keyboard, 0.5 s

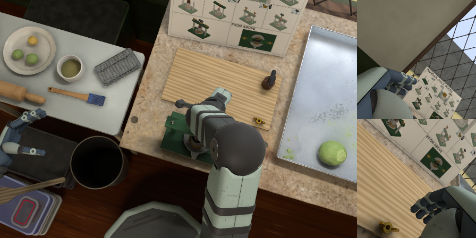R 114 998 273, -2 100 -6, 55 6 83, 44, tips 13 11 105, 17 67 106, 4 68 106, -11 68 102. L -315 744 138, 98 -5 20, 19 -12 -97, 81, tips 13 10 103, 18 -89 104, 3 -89 105, -11 -90 102. Base. Camera 1093, 0 98 22, 100 0 0

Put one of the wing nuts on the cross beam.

R> d6 f25 w5
